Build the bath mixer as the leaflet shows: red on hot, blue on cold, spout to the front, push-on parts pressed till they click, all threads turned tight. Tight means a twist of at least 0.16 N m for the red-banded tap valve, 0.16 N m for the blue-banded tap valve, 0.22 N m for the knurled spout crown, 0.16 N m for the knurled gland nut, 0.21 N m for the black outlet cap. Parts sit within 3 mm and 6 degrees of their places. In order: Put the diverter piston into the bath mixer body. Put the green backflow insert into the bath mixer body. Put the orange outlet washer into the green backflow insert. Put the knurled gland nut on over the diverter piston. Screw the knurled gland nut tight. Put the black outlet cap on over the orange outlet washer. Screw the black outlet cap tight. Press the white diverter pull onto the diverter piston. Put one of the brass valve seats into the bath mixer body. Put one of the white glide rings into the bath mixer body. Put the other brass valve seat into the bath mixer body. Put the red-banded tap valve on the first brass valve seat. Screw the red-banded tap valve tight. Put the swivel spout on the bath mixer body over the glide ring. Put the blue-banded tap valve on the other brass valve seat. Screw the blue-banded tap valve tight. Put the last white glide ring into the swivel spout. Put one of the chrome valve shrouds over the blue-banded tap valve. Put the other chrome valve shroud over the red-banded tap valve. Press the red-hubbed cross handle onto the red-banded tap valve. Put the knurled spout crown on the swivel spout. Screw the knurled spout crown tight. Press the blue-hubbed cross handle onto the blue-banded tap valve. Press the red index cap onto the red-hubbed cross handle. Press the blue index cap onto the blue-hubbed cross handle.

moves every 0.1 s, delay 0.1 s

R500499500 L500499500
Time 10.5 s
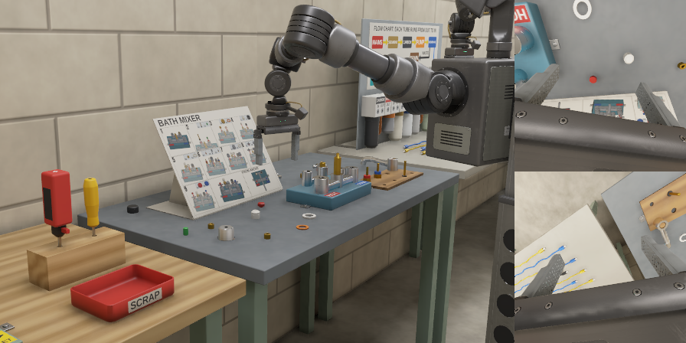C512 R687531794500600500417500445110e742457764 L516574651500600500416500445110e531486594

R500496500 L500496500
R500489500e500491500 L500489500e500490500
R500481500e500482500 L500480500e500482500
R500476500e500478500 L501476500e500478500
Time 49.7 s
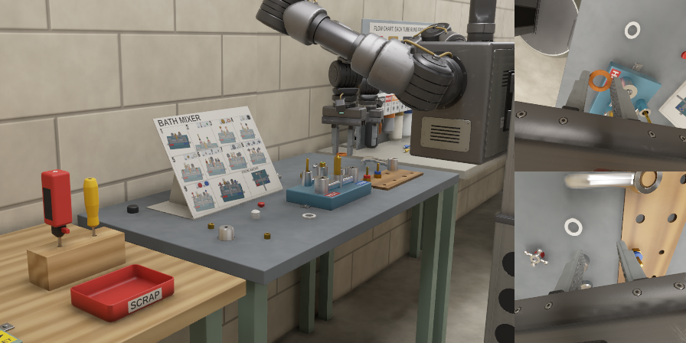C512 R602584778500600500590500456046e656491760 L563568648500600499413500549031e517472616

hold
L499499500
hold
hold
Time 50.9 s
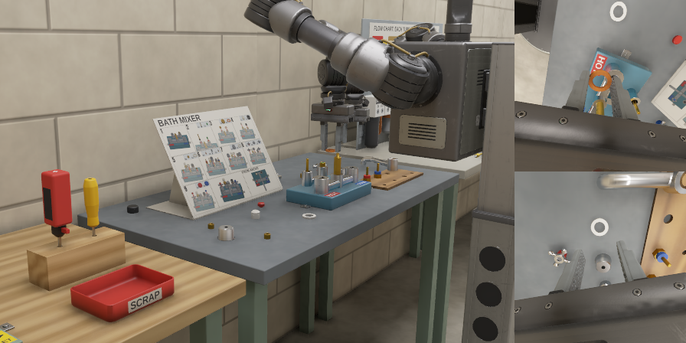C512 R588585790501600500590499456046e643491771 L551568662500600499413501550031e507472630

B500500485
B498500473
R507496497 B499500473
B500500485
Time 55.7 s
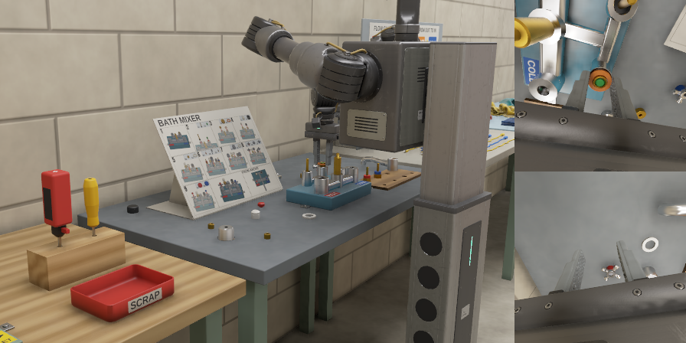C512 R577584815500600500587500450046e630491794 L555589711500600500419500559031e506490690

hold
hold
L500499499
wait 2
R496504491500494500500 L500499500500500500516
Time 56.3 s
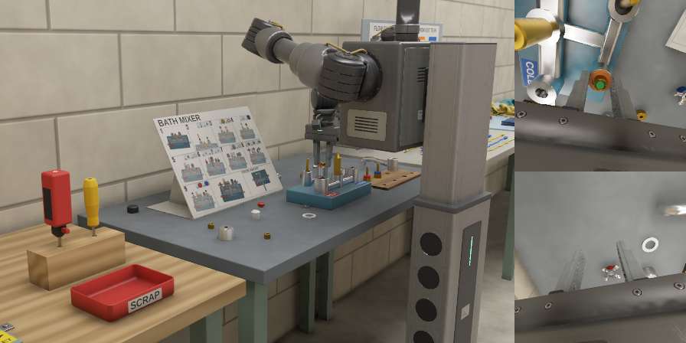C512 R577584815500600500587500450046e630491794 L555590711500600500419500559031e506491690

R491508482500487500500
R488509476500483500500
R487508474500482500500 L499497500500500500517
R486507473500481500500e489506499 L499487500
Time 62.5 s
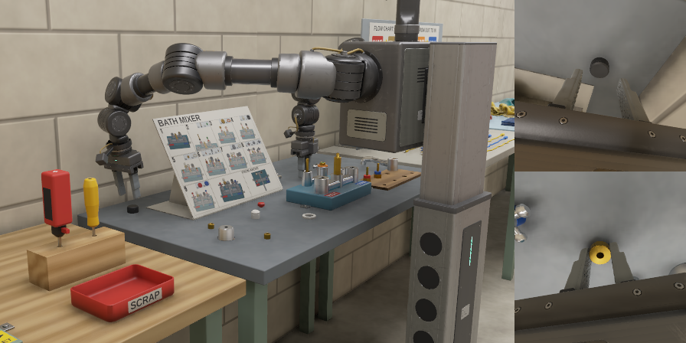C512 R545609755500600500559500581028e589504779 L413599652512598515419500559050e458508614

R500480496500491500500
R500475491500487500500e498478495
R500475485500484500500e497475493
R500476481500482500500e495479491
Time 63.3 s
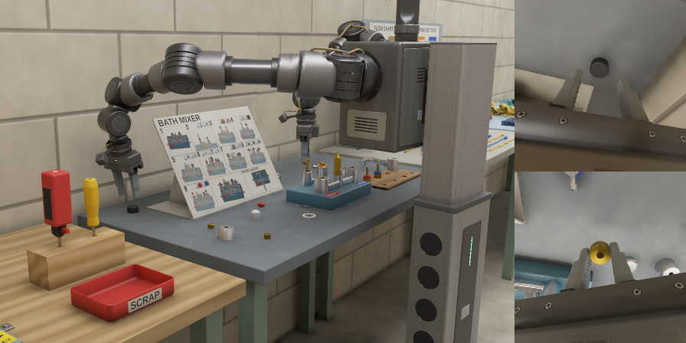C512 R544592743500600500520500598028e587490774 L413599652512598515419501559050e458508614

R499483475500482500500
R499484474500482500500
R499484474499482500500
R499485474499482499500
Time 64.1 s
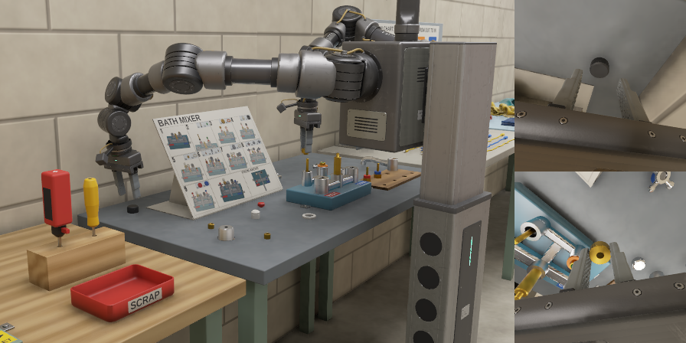C512 R543579719500600500463500593028e577476759 L413599652512598515419500559050e458508614

R500488473500483500500
R499488472500482500500
R499489472500482500500
R499490472499482500500
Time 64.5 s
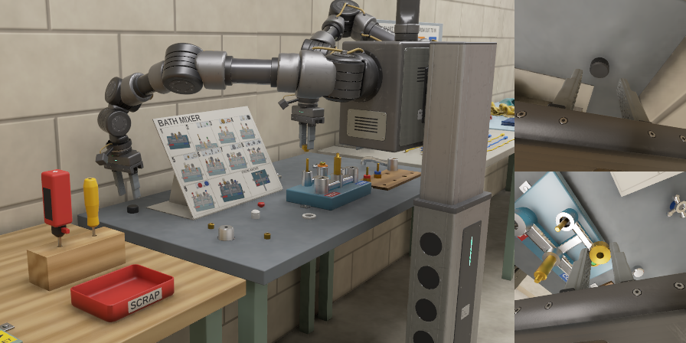C512 R542574707500600501440499580028e573472750 L413599652512598515419501559050e458508614

R499491472499483499500
R499494472500483500500
R500499475500484500500
R500506485500490500500
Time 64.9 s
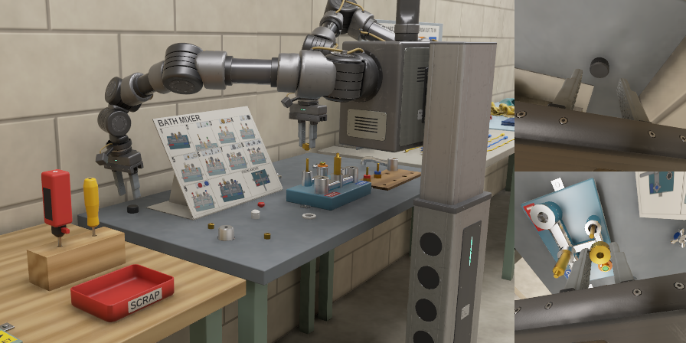C512 R542572695500600500421500562028e568471741 L413599652512598515419500559050e458508614

R500510495
R500508501
R500502501
hold
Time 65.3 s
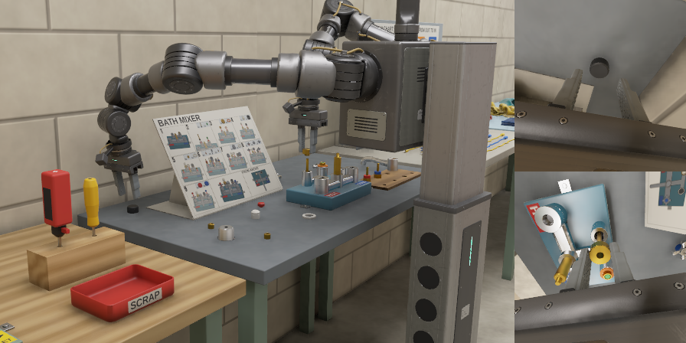C512 R541576694500600500420500559028e567473740 L413599652512598515419501559050e458508614

hold
hold
L500499500
hold
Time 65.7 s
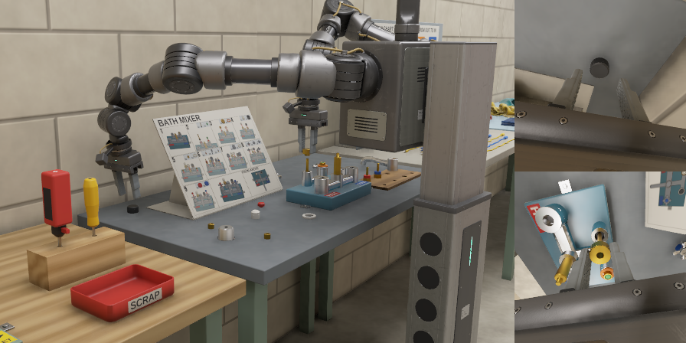C512 R541575694500600500420500559028e567473740 L413599652512598515419500559050e458508614

R501501500
R502502500
R501503500
R500504500
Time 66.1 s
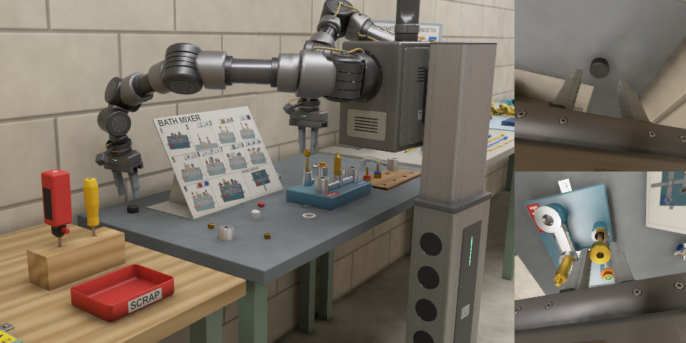C512 R542577694500600500420500559028e566474740 L413599652512598515419500559050e458508614

R500503500
R500502501
R501502501
R501503500
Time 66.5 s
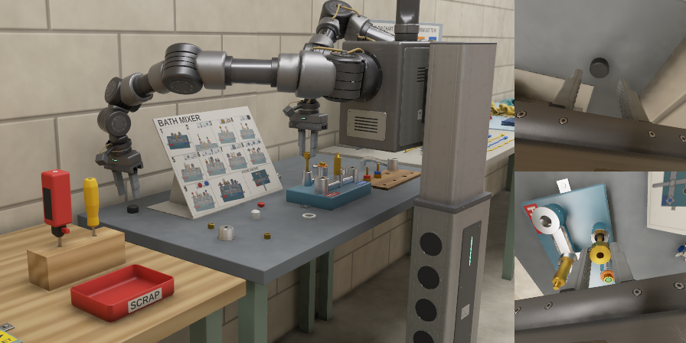C512 R542578694500600500420500559028e566475740 L413599652512598515419500559050e458508614

R500504500
R500504500e499501498
R500504500
R501504500
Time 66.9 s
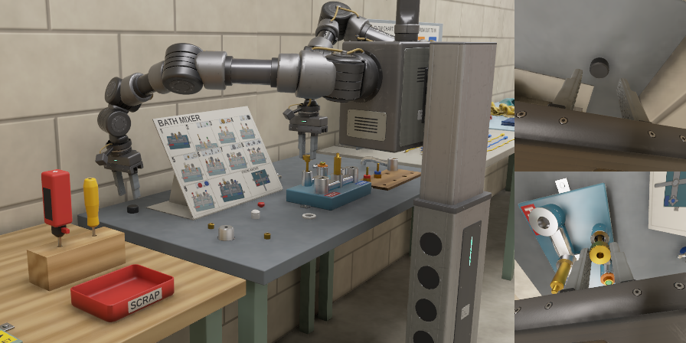C512 R542581694500600500420500559028e565476740 L413599652512598515419500559050e458509614

R501504500
R500504500
R500505500
R500505500
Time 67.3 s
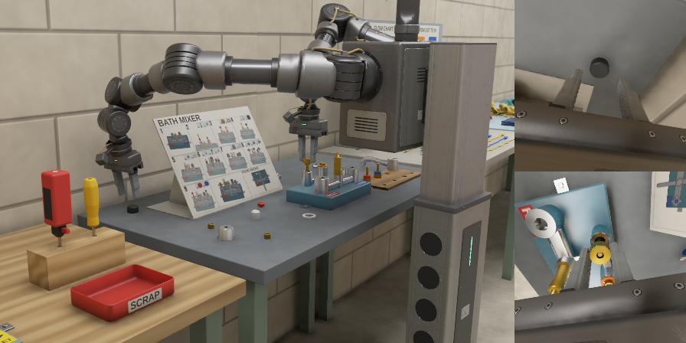C512 R542583694500600500420500559028e564478740 L413599652512598515419500559050e458508614

R500504500
R500504500
R501504500
R501504500
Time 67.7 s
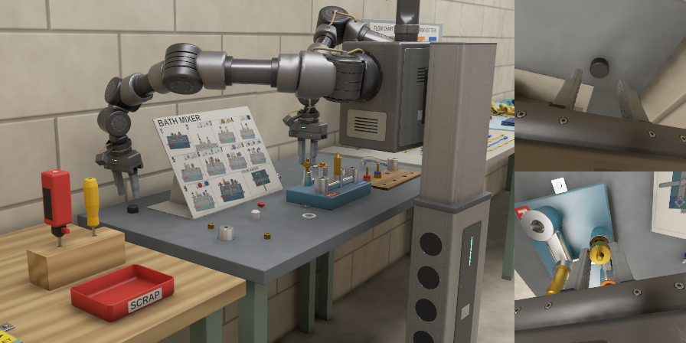C512 R542586694500600500420500559028e563480740 L413599652512598515419500559050e458509614

R501504500
R500505500
R500504500
R500503500
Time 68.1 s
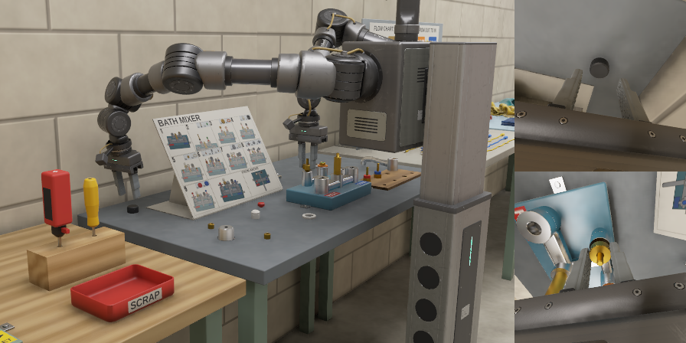C512 R542588694500600500420500559028e562482739 L413599652512598515419500559050e458509614

R500499500
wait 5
R500499500500501500500
R500499500500516500500
R500500500500536500500
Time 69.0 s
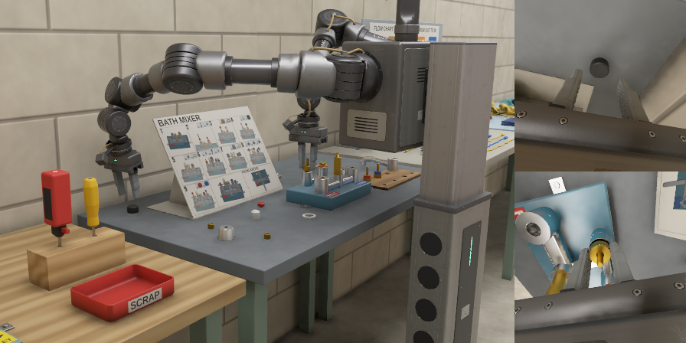C512 R542588694500600500422500562028e562482739 L413599652512598515419500559050e458509614

R501500500500547501500
R501500500500550501500
R500500500500550500500
R501500500500550500500
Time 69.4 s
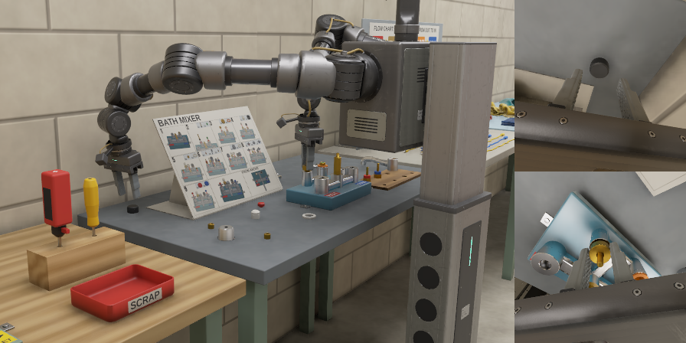C512 R542588694500600500479500598028e562486742 L413599652512598515419500559050e458508614

R500501500500550500500
R500500500500550500500
R500500500500551500500
R500500500500551500500
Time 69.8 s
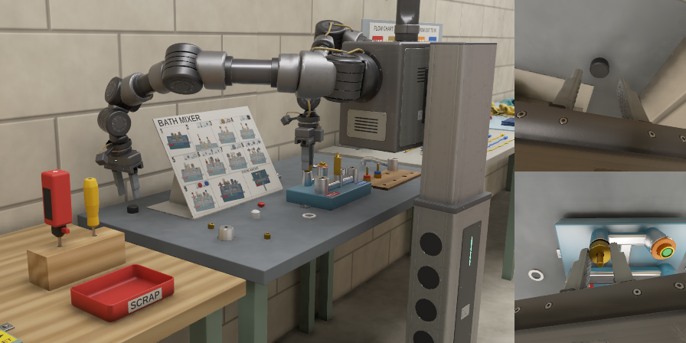C512 R542588694500600500552500586028e562490744 L413599652512598515419500559050e458509614

R500500500500549500500
R500500500500549500500
R500500500500550500500
R500500500500550500500
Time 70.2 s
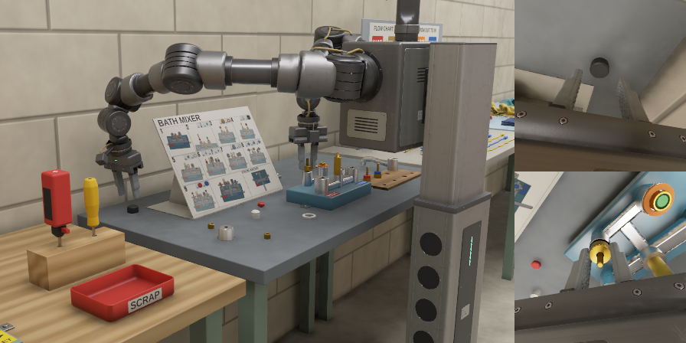C512 R542588694500600500596500528028e562494745 L413599652512598515419500559050e458509614

R500501500500550500500
R500501500500550500500
R500500500500550500500
R500500500500550500500
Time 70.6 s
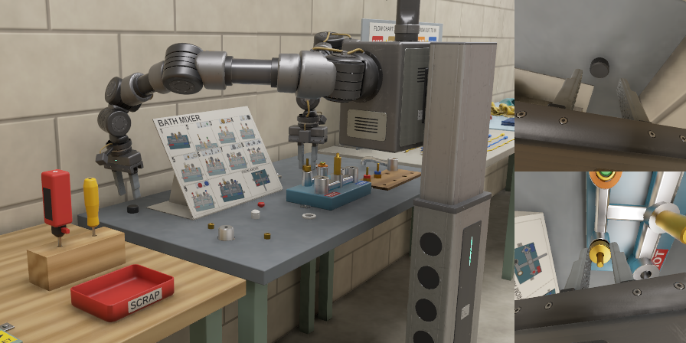C512 R542588694500600500584500446028e561499747 L413599652512598515419500559050e458509614

R500500500500550500500
R500500500500550500500
R500500500501549500500
R500500500501533500500
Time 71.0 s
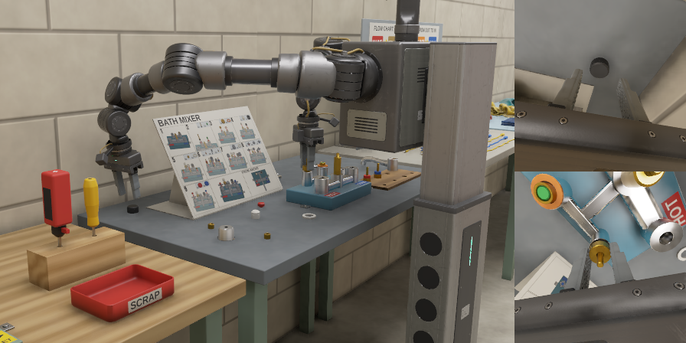C512 R542588694500600500535500406028e561502748 L413599652512598515419500559050e458509614

R500500500500514500500
hold
hold
R500499500500500500510
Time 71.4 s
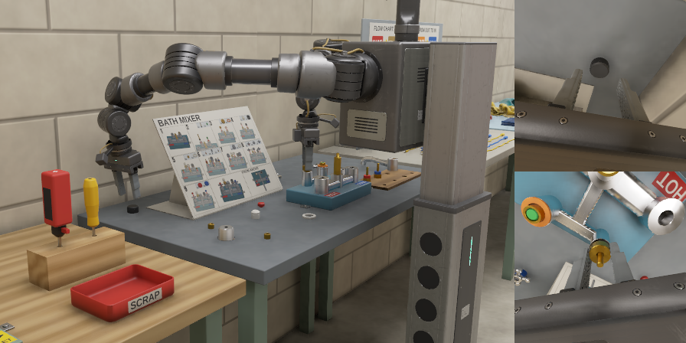C512 R541588694500600500514500401028e561504748 L413599652512598515419500559050e458508614

hold
hold
hold
R500499500500491500500e500490498
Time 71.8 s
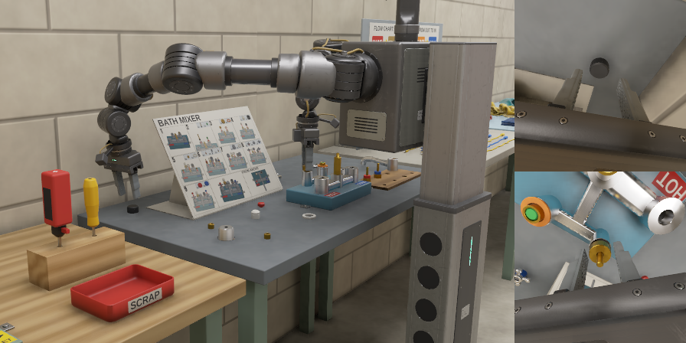C512 R541588694500600500513500401038e561504748 L413599652512598515419500559050e458509614

R500499500500471501500e501471493
R501499500500454501500e501470491
R501499500500448500500
R500499500500448499500
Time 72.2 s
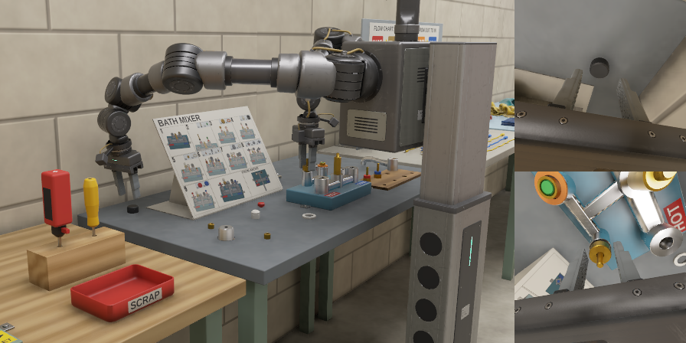C512 R541588694500600500558500419038e561495746 L413599652512598515419500559050e458508614

R500499501500448500500e501491497
R500499500500448500500
R501499500500447500500e500498499
R500498500500448500500
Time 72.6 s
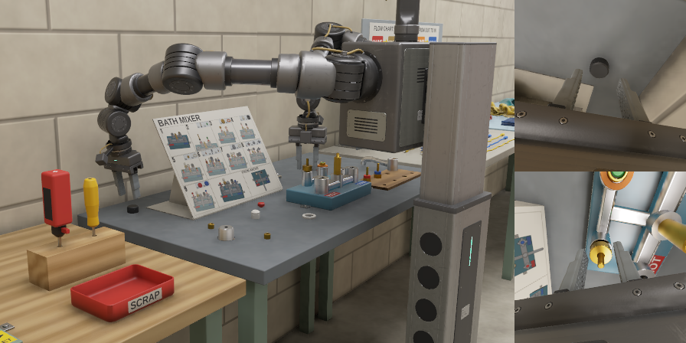C512 R541589694500600500599500484038e562491744 L413599652512598515419500559050e458509614

R500499500500449500500
R500499500500447500500
R500498500500447500500
R500498500500447500500e501489495
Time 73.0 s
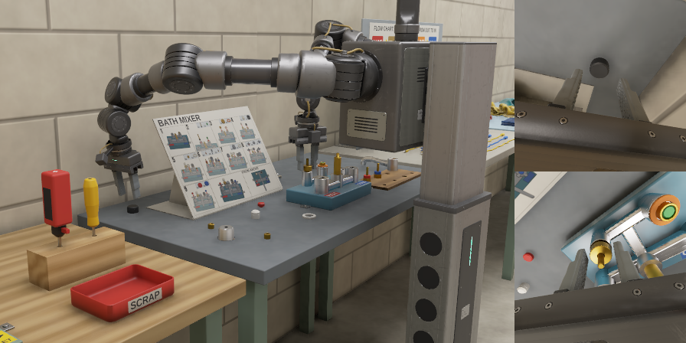C512 R541589694500600500581500558038e562490743 L413599652512598515419500559050e458508614

R501499500500448500500
R501499500500448500500
R500499500500448500500
R500499501500448500500e501490495
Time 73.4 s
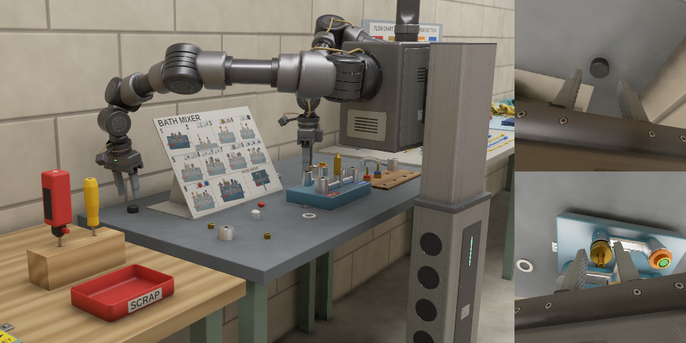C512 R542589694500600500517500599038e562486741 L413599652512598515419500559050e458508614

R500498500500448500500
R500498500500448500500
R500499500500447500500
R500499500500448500500
